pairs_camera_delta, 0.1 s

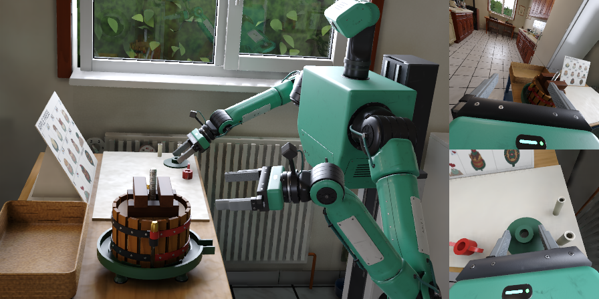R -173 27 2264, -78 63 -2, -28 -32 90, 61. L 4 86 1272, -98 7 20, 16 -42 89, 110. Base. Camera 801, 7 -94 -32

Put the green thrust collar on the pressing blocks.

R: position x=-2 y=+5 z=+0 | L: position x=+0 y=+0 z=+0 | base forward=+0 left=+0 turn_left=+0.0
